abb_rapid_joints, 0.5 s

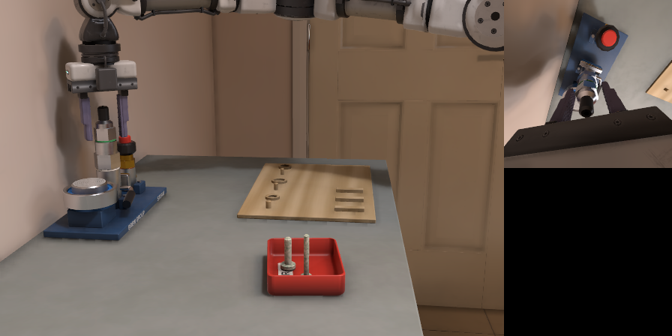R joints 25 98 -97 59 -79 87 -92, 899 56 152, 0 1 -100, -81 -58 -1, 50. Torso joints 659. Base. Camera 474 1038 360, 16 -95 -26, -99 -16 -2
MoveAbsJ [24.6,97.6,-97.0,58.9,-79.5,87.4,-92.2], vmax, fine, tool0;
g_MoveTo 49.8;
Set_torso [658.8];
Set_base [0.0,0.0,0.0];

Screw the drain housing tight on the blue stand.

MoveAbsJ [24.6,96.4,-94.9,58.7,-81.7,88.8,-151.7], vmax, fine, tool0;
